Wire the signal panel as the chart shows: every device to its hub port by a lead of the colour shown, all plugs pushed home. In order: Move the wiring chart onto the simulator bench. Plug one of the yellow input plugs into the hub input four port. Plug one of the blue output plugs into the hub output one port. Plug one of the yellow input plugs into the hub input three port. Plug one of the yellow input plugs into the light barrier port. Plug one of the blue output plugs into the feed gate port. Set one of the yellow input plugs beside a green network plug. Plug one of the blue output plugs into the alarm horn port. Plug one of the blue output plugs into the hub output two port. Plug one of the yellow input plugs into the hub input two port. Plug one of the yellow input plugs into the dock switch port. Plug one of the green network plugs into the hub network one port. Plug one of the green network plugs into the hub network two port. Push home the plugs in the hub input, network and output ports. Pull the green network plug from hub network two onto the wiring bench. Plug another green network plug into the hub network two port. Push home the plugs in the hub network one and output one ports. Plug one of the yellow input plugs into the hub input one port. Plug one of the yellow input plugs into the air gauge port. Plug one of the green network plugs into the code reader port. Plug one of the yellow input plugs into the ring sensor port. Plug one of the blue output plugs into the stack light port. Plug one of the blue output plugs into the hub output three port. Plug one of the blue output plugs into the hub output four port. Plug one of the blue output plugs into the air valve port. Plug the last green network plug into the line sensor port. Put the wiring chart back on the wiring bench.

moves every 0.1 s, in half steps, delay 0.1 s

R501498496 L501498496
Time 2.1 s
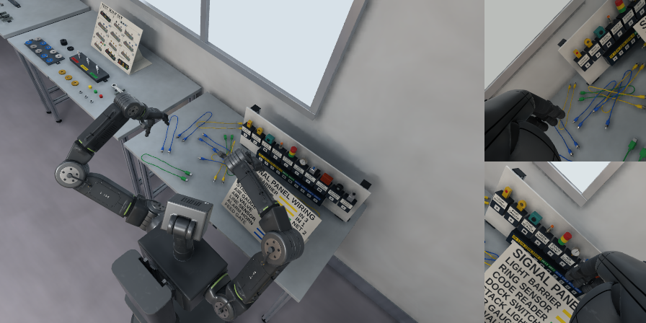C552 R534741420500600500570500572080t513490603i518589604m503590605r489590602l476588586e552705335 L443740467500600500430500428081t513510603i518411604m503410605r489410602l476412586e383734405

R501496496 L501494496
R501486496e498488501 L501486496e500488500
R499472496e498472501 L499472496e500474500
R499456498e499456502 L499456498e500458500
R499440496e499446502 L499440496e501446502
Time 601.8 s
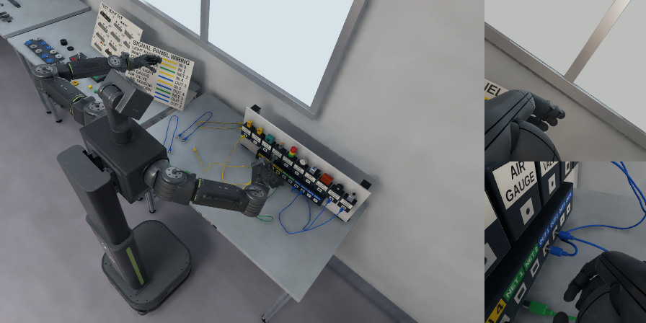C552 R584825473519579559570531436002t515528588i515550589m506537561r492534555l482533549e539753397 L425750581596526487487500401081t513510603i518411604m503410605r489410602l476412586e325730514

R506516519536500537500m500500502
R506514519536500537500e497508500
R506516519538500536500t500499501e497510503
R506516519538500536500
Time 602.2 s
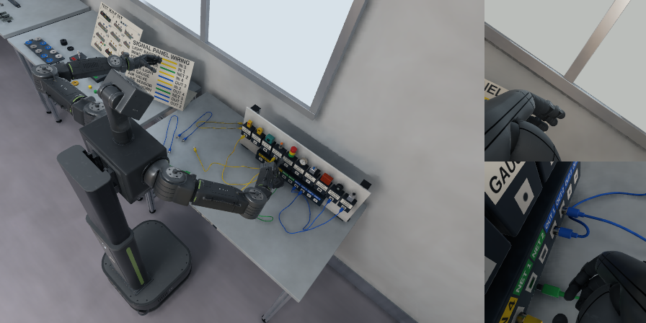C552 R584827477504569573561556444009t515524590i515555591m505537562r492534556l482533550e538755396 L425750581596526487487500401081t513510603i518411604m503410605r489410602l476412586e325730514

R506516519536500535500
R505516520531500531500
R503516524526500525500
R498518528518500517500
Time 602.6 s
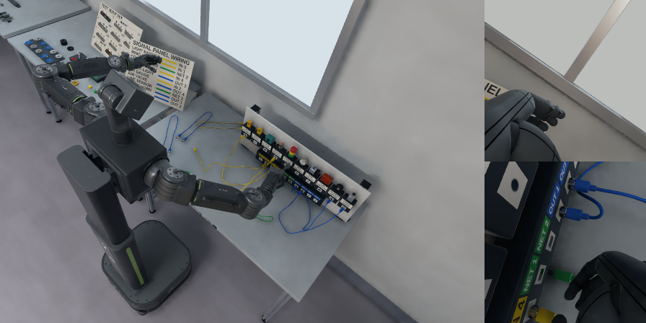C552 R585830480493554584549576456009t515524591i514555591m505537562r492534556l482533550e537758397 L425750581596526488487500401081t513510603i518411604m503410605r489410602l476412586e325730514

R496518531
R493516528
R493512522
R495508512
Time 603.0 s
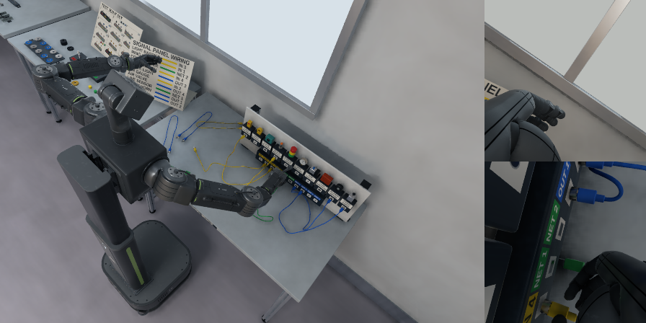C552 R585832485489546588543582462009t515524591i514555591m505537562r492534556l482533550e536761402 L425750581596526488487500401081t513510603i518411604m503410605r489410602l476412586e325730514

hold
hold
R499500501
hold
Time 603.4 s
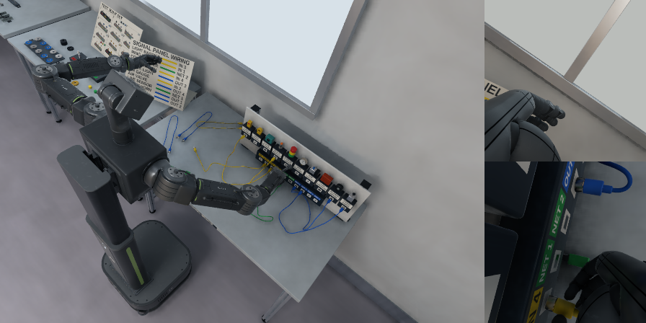C552 R584833487489546588543582462009t515524591i514555591m505537562r492534556l482533550e535762404 L425750581596526488487500401081t513510603i518411604m503410605r489410602l476412586e325730514

hold
Rm499499501
Rt500503500i500498501m500500501
Rt500505500i501496501
Ri501495500
Ri501494500
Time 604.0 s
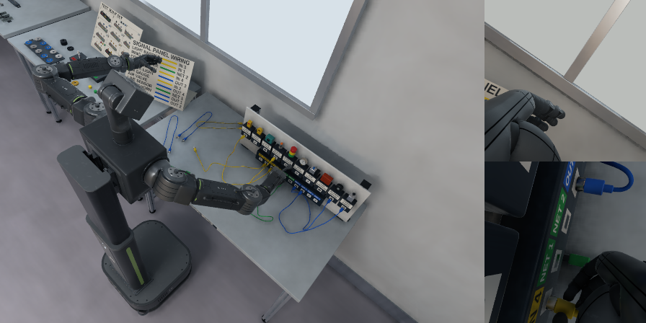C552 R584833487489546588543582462005t515527591i515553592m505537562r492534556l482533550e535762404 L425750581596526487487500401081t513510603i518411604m503410605r489410602l476412586e325730514

Rt500497500i500494500
Rt500500498i500497498
Rt501504497i501494496m500500498r500500498l500500498
Rt501509495i502492494m500500497l501500498
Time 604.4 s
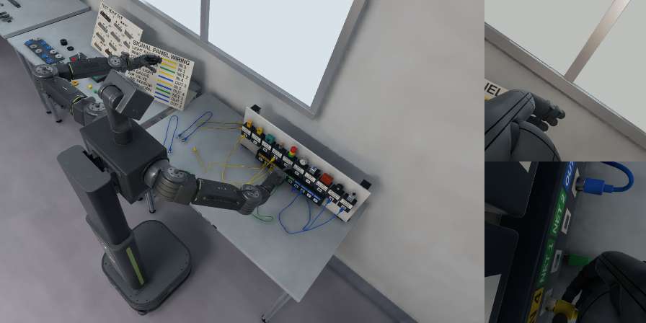C552 R584834487489546588543582462004t515526590i515549592m505537562r492534556l482533550e535762404 L425750581596526488487500401081t513510603i518411604m503410605r489410602l476412586e325730514

Rt500507498i501493497r500500497
Rm500500497l501501498
Rt500505499i501495498r500500498
Rt500504499m500500497r500500498l500500498
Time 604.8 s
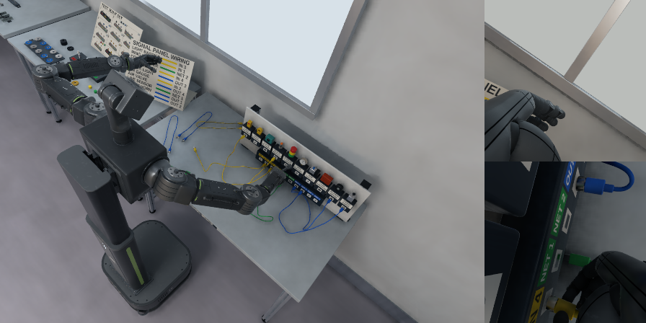C552 R584834487489546588543582462003t515527590i515549591m506537558r492534553l483533547e535762404 L425750581596526487487500401081t513510603i518411604m503410605r489410602l476412586e325730514

Ri501496498r500500498l500500498
Rm500500497r500500498
Rr500500498l500500498
hold
hold
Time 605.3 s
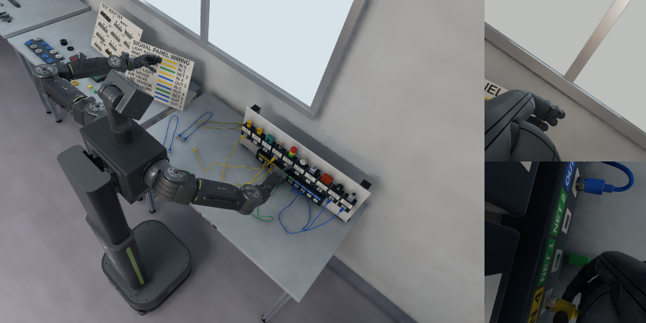C552 R584833487489546588543582462003t515527590i516549591m506537555r492534550l482533545e535762404 L425750581596526488487500401081t513510603i518411604m503410605r489410602l476412586e325730514

Ri500495498m500501499r500501499l500501499
hold
R497500500
hold
Ri501495498r499501499l500501500
Rt500506498i501494498
Ri501493497m500500499
Rt501508497i502492496r500501499
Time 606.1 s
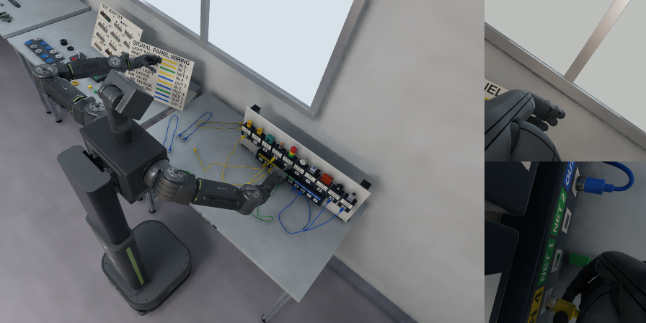C552 R584834487489546588543582462003t515527590i515549592m506538554r491535548l482535543e535762404 L425750581596526488487500401081t513510603i518411604m503410605r489410602l476412586e325730514

Rt501509496i502491495l500500499
R497498500500498500500t501511495i502489494
R501498499497492503500t501515493i502486492
R504496499494484505500t501515492i502486491
R503496500494484505500
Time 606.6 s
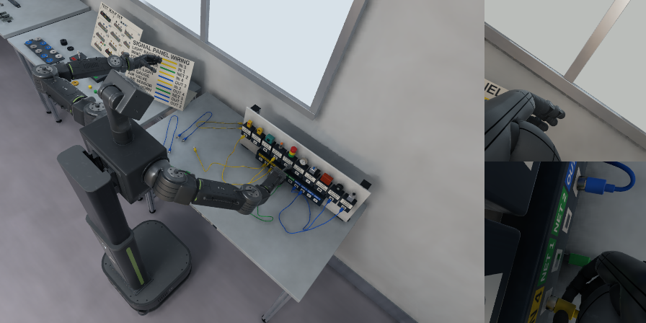C552 R584834487487547587543582462002t515528590i516548592m506538553r492536547l481535542e535763405 L425750581596526488487500401081t513510603i518411604m503410605r489410602l476412586e325730514

R504494502t501513493i502487492
R505494506t502515492i502485491
R505494509
R508496512
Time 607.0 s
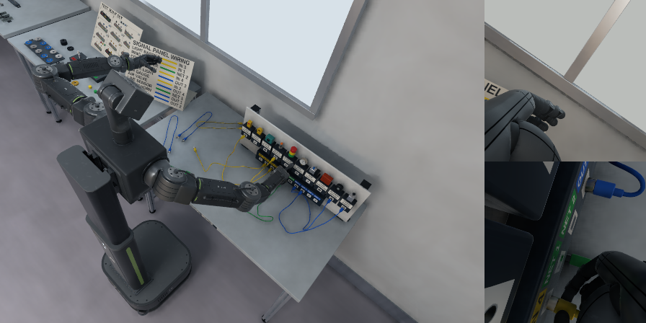C552 R585834487481549585543582463002t514528590i516549592m506538553r492536547l481535542e535763408 L425750581596526488487500401081t513510603i518411604m503410605r489410602l476412586e325730514

R509496513
hold
hold
hold
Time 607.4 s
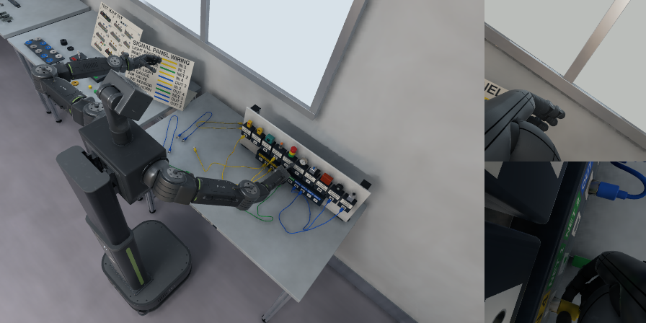C552 R585833488481549585544582463002t512529589i516549592m506538553r492536547l481535542e534763410 L424750581596526488487500401081t513510603i518411604m503410605r489410602l476412586e325730514

hold
Rt504511495i502488493
R503496506500500500500t502504499i501496498
R500498503t500499500i500501500
R497498500
Rt500498500i500501500
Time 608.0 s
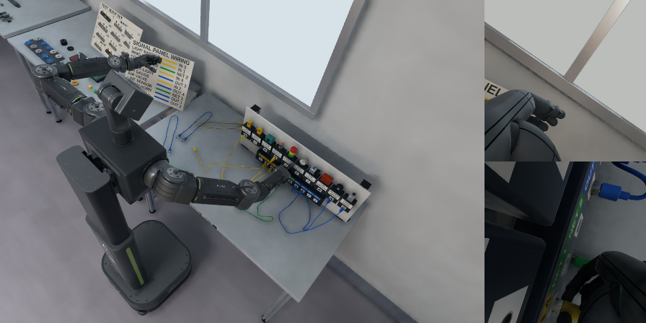C552 R586833488481549585543582463003t512528589i516550592m506538553r492536547l481535542e534763410 L425750581596526488487500401081t513510603i518411604m503410605r489410602l476412586e325730514

R495498494t500497500i500502500
Rt500495502i500503500
R496498493t500497500i499503500
Rt500501500
